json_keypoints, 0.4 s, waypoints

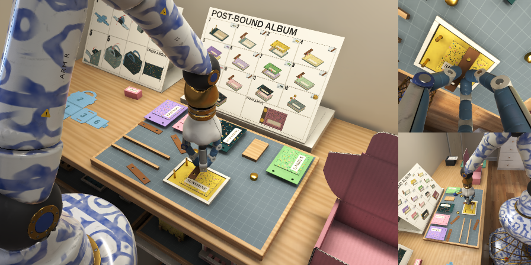R 446 -50 86, 1 -1 -100, 8 -100 1, 7, tips 0 -14 148, 5 7 146, -9 7 145. Base. Camera -47 -367 658, 65 43 -63, 55 -83 0
{"arm": {"points": [444.5, -48.8, 206.5, 444.8, -36.8, 86.3, 446.9, -63.3, 86.6], "thumb": [0.0, -13.9, 147.7], "index": [5.1, 7.1, 146.2], "middle": [-8.6, 7.3, 145.4]}, "base": [0.0, 0.0, 0.000]}

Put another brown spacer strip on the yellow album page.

{"arm": {"points": [440.7, -10.7, 204.4, 441.0, -1.7, 84.3, 441.0, -21.9, 84.5], "thumb": [0.0, -5.1, 143.7], "index": [0.3, -0.1, 142.3], "middle": [-4.6, 2.5, 142.7]}}
